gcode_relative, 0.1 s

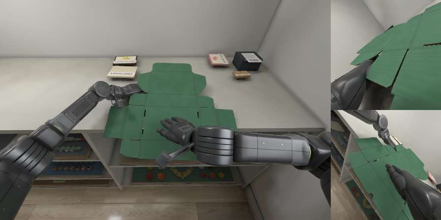R 419 -36 837, 8 3 -100, 92 39 8, 29, tips 55 104 75, 27 144 97, 5 152 104, -18 145 97, -40 122 87. L 711 118 779, 24 -29 -93, -60 71 -38, 28, tips 56 -104 74, 27 -143 97, 4 -150 106, -17 -145 97, -39 -120 89. Base. Head 0 36. Camera 159 0 1274, 71 0 -71, 0 -100 0

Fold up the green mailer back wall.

T1 G91 G1 X13.4 Y3.5 Z-7.3 A0.7 B-1.1 C0.1 S29.1
